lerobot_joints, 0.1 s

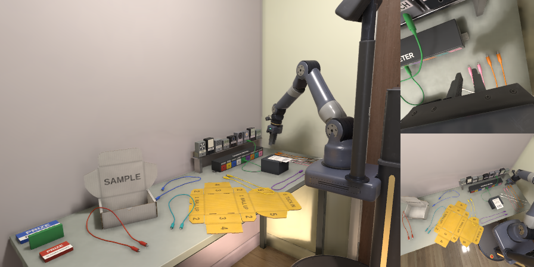R joints 25 45 83 7 41 -28, 546 -204 102, 21 0 -98, -3 -100 0, 25. Torso joints 519. Base. Camera -391 1384 549, 69 -69 -20, -71 -70 -4
{"j1.pos": 24.8, "j2.pos": 45.4, "j3.pos": 82.6, "j4.pos": 7.3, "j5.pos": 41.3, "j6.pos": -28.0, "grip.pos": 23, "t1.pos": 518.9, "forward.pos": 0.0, "left.pos": 0.0, "turn_left.pos": 0.0}

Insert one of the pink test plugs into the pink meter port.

{"j1.pos": 25.5, "j2.pos": 47.1, "j3.pos": 84.0, "j4.pos": 7.8, "j5.pos": 38.2, "j6.pos": -29.3, "grip.pos": 23, "t1.pos": 518.9, "forward.pos": 0.0, "left.pos": 0.0, "turn_left.pos": 0.0}
